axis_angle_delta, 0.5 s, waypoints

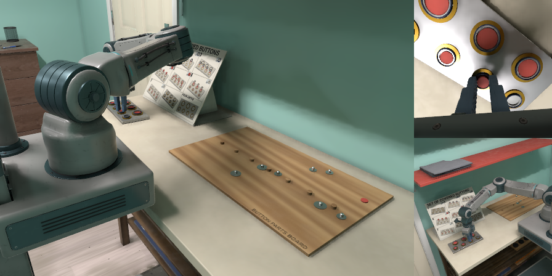R 336 518 32, 0 0 -100, 62 -79 0, 16. Base. Camera -82 -683 484, 52 74 -43, 83 -56 2

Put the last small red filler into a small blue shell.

position: 0.0 0.0 0.6; gripper: 2.7
base: 0.0 0.0 0.0
